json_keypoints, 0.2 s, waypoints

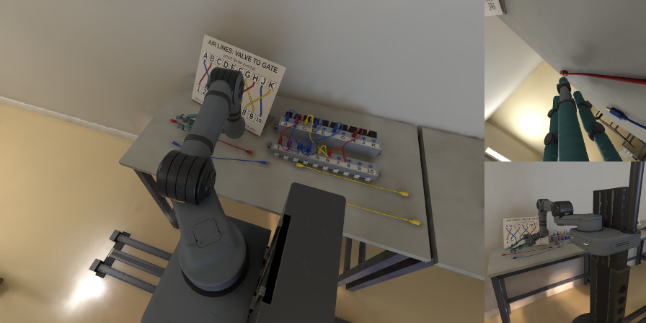R 458 -517 43, 91 -16 -37, -37 7 -93, 30. Base. Camera -37 100 797, 19 -54 -82, -95 -32 0
{"arm": {"points": [348.5, -497.3, 88.2, 467.2, -518.6, 66.6, 449.0, -515.4, 20.4]}, "base": [0.0, 0.0, 0.000]}

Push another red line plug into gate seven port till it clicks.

{"arm": {"points": [364.4, -503.6, 85.5, 483.2, -524.8, 63.6, 464.8, -521.6, 17.4]}, "base": [0.3, 0.0, 0.000]}
